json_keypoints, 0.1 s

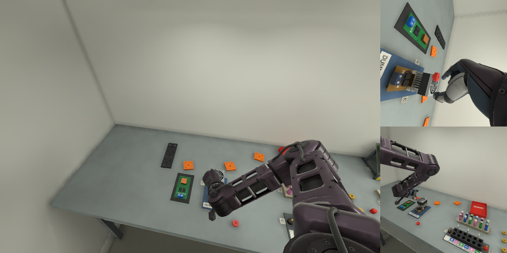R 419 -285 131, 24 -66 -71, 94 34 0, 22, tips 12 15 104, 13 64 106, 5 36 62, -8 34 55, -18 33 50. Base. Camera 129 -36 759, 69 -30 -66, -41 -91 0
{"arm": {"points": [390.0, -205.7, 215.5, 398.9, -292.5, 130.5, 438.6, -278.3, 130.6], "thumb": [12.2, 15.2, 104.5], "index": [12.7, 63.7, 105.6], "middle": [5.1, 36.2, 62.3], "ring": [-8.5, 33.7, 55.4], "little": [-18.3, 32.9, 49.8]}, "base": [0.0, 0.0, 0.000]}

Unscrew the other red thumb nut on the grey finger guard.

{"arm": {"points": [387.3, -199.4, 188.0, 422.1, -294.3, 120.0, 457.9, -271.7, 120.0], "thumb": [12.5, 15.7, 104.6], "index": [12.6, 63.1, 105.6], "middle": [5.1, 36.2, 61.9], "ring": [-8.5, 33.6, 55.0], "little": [-18.0, 33.1, 49.4]}, "base": [-0.1, 0.0, 0.000]}
